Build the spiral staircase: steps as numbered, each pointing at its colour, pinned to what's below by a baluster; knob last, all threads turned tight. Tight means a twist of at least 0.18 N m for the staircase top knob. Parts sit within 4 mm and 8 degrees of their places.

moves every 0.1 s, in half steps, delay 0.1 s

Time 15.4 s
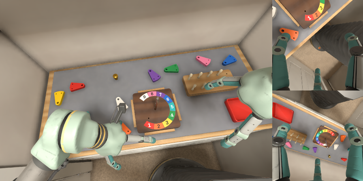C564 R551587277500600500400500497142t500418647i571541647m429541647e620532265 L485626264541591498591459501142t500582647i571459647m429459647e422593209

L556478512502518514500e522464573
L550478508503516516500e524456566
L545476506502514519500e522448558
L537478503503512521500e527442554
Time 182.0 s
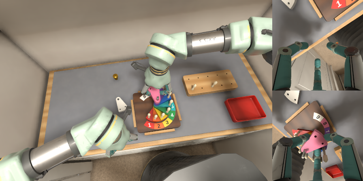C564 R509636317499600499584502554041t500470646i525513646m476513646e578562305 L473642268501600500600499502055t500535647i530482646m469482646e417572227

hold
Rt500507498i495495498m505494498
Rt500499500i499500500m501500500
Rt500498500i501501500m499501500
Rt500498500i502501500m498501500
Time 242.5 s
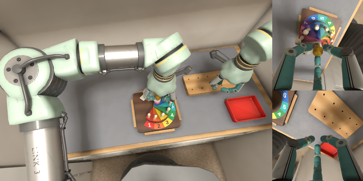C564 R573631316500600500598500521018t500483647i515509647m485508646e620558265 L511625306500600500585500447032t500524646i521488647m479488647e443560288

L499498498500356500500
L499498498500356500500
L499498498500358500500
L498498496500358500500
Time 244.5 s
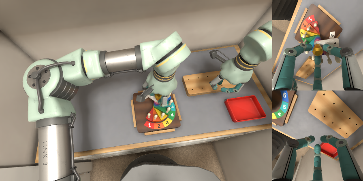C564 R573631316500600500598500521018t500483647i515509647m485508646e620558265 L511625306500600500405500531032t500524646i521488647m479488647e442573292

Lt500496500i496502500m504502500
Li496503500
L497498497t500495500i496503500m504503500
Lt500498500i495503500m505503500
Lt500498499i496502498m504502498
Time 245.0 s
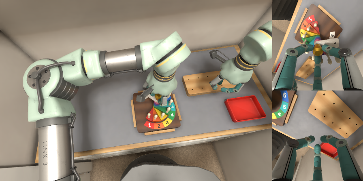C564 R573631316500600500598500521018t500483647i515509647m485508646e620558265 L511625306500600500405500531026t500521647i518490647m482490647e442573292

Lt500493497i490506495m510506495
Lt500488495i485509491m516509491
Lt500489495i486508492m514508492
L498498496500506500500
L498496496500544500500
L498496496500586500500
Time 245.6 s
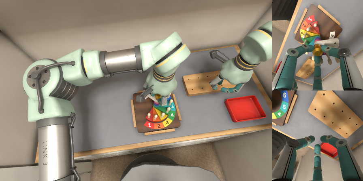C564 R573631316500600500598500521018t500483647i515509647m485508646e620558265 L511625306500600500405500533023t500519646i516490646m483490646e442573292

L499496498500620500500
L499496498502636499500t500493497i490508495m512506494
L499496498502640499500
L497496499502642499500
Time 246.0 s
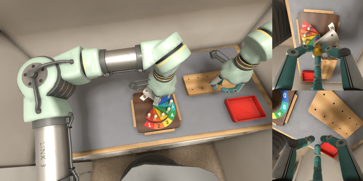C564 R573631316500600500598500521018t500483647i515509647m485508646e620558265 L511625306500600500442500582023t500520646i516490646m483491646e442570291

L497496499500642500500
L497498499500644500500
L499498498500644500500t500491496i489508494m513506494e503488497
L499496498500644500500i489509493m514506493
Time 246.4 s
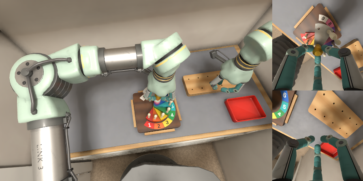C564 R573631316500600500598500521018t500483647i515509647m485508646e620558265 L511625306500600500517500599023t500520646i516490646m483491646e442566290

L499496498500642500500
L499496498500642500500
L499496498500642500500
L499496498502644499500
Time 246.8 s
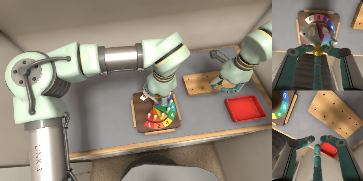C564 R573631316500600500598500521018t500483647i515509647m485508646e620558265 L511625306500600500582500558023t500520646i516490646m483490646e443564289

L499496498502644499500t500491496i488509493m514507493
L499496498500644500500
L499496498500642500500t500490496i487510493
L499496498500642500500
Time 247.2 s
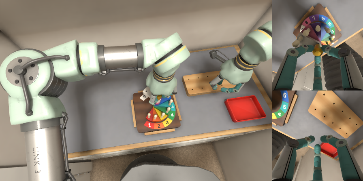C564 R573631316500600500598500521018t500483647i515509647m485508646e620558265 L511626306500600500599500483023t500520646i516490646m483490646e443561288

L499496498500642500500
L498496496500644500500
L498496496500644500500t500489495m516508491
L498496496500644500500m516508492
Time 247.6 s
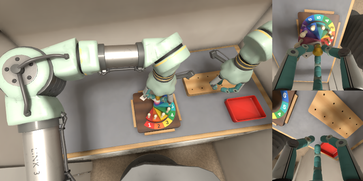C564 R573631316500600500598500521018t500483647i515509647m485508646e620558265 L511626306500600500558500418023t500520646i516490646m483491646e443559288

L498496496500642500500i487510492
L498496496500636500500i486511492
L498496496500600500500
hold
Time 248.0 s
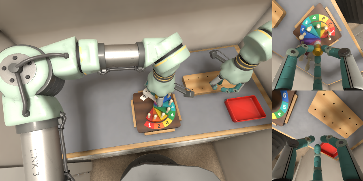C564 R573631316500600500598500521018t500483647i515509647m485508646e620558265 L511626306500600500485500401023t500519646i516490646m483491646e443557287

hold
hold
Lm517508491
hold
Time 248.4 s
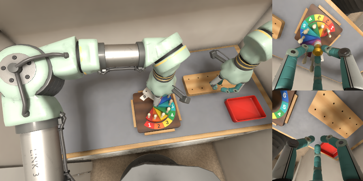C564 R573631316500600500598500521018t500483647i515509647m485508646e620558265 L511626306500600500469500405023t500519646i516490646m483491646e444557287

Lt500494497i493506496m509504496
Lt500501500i499500500m500501500
Lt500502500i501499500m499499500
Lt500503500i502499500m498499500
Li502499500
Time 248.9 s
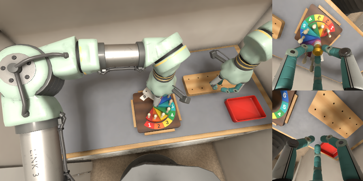C564 R573631316500600500598500521018t500483647i515509647m485508646e620558265 L511625306500600500469500405027t500521646i518489647m482489647e444556287

Lt500501500m499500500
hold
hold
L499498498500478500500
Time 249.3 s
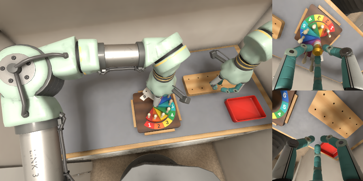C564 R573631316500600500598500521018t500483647i515509647m485508646e620558265 L511625305500600500469500405029t500523646i519488647m481489647e444556287

L499498498500436500500i501500500m499499500
L499498498500396500500t500501501i502500500
L499498498500370500500
L499498498502360499500m499499500
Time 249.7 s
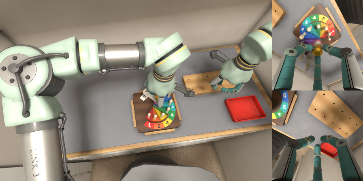C564 R573631316500600500598500521018t500483647i515509647m485508646e620558265 L511625306500600500504500400031t500523646i520488647m480489647e444557287

L497498499502358499500
L497498497500358500500
L497498497500358500500e497520508
L498498496500358500500
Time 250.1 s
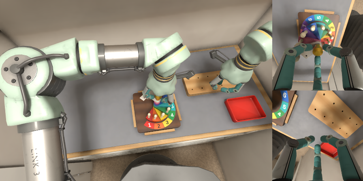C564 R573631316500600500598500521018t500483647i515509647m485508646e620558265 L511625306500600500573500431032t500524647i521488647m479488647e443558287

L499498498500356500500
L499498498500356500500
L499498498500356500500
L499496498502358499500
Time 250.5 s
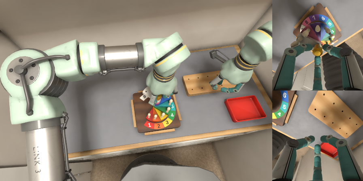C564 R573631316500600500598500521018t500483647i515509647m485508646e620558265 L511625306500600500600500503032t500524647i521488647m479488647e443561289

L498498496502358499500
L498498496500358500500
L498498496500358500500
L499496498500358500500
